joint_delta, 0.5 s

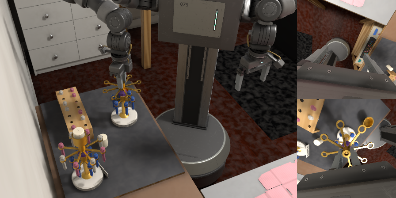R joints 121 37 -119 126 -68 14 92, 439 -256 221, 0 0 -100, -99 12 0, 23. L joints 140 34 -125 128 -62 29 -139, 419 249 312, 0 0 -100, 67 -74 0, 110. Torso joints 685. Base. Camera 1465 125 1116, -72 -19 -67, -25 97 0

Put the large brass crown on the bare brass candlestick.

R481496495500504476497513 L500500500499500500499500 B500500500
